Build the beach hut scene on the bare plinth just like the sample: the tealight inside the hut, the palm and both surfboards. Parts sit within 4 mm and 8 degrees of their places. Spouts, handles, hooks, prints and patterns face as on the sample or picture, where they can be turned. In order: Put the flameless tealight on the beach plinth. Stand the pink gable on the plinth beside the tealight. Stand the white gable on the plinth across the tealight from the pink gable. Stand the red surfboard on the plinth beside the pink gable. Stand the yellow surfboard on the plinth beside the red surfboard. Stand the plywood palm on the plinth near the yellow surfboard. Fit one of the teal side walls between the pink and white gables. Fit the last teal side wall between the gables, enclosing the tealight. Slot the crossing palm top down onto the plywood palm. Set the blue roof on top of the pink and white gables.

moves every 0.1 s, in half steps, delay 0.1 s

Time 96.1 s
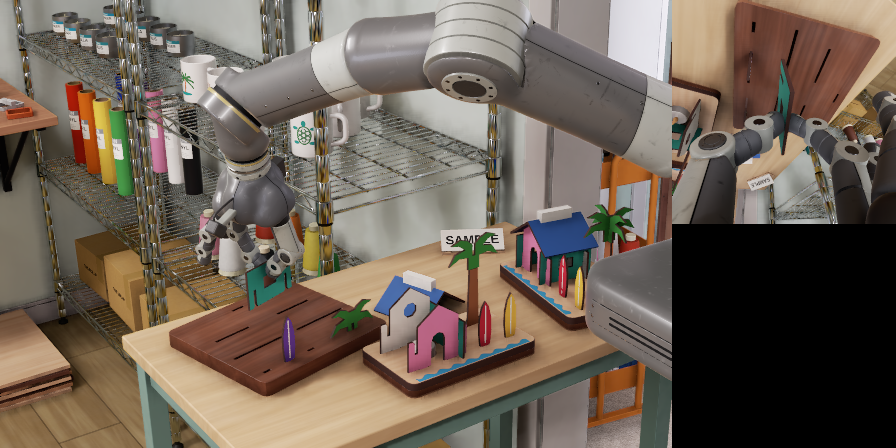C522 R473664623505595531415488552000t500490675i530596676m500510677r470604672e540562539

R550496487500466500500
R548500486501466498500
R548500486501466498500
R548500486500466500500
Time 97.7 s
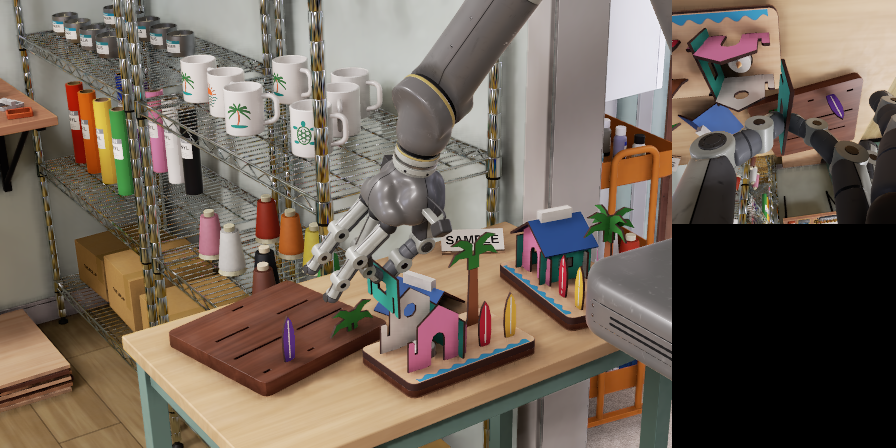C522 R515666611476595520414488451000t500490675i530595676m500510677r470599675e583525559

R515536496500490500500
R508530499
R503518500500498500500
hold
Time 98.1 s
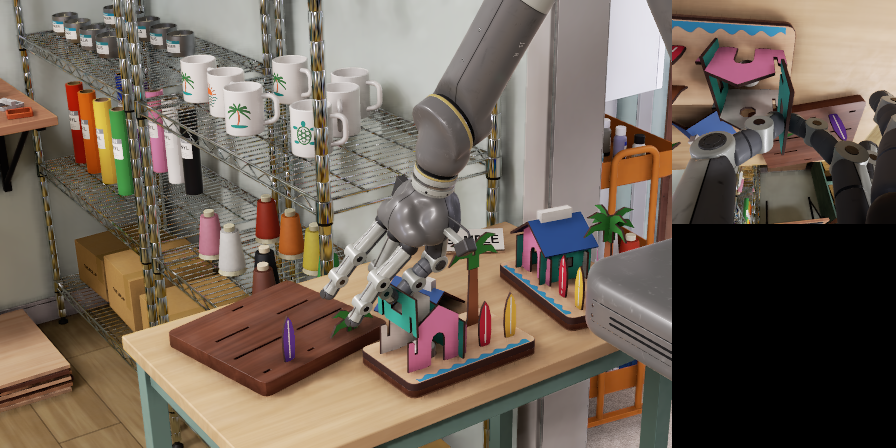C522 R518673611475595518417489445000t500490675i530595676m500510677r470599675e580526564

hold
R500500500
hold
hold
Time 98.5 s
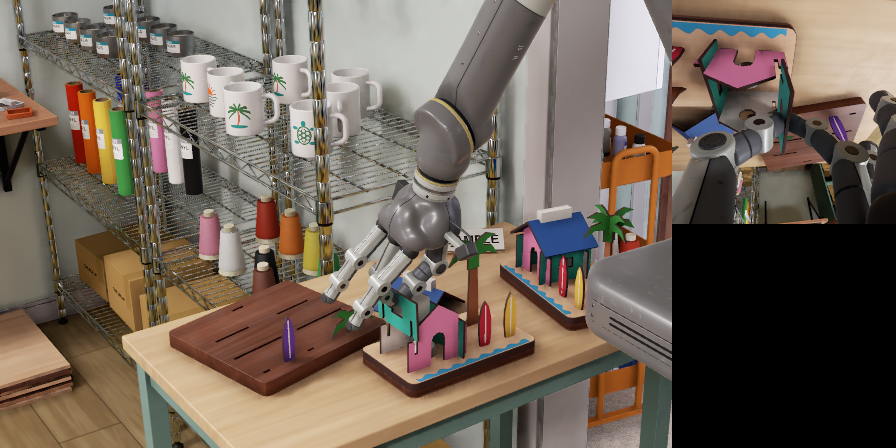C522 R518673611474595518418489445000t500490675i530595676m500510677r470599675e580526564

R503502502499500502500
R505504506498500503500
R507504508496500505500
R506504505
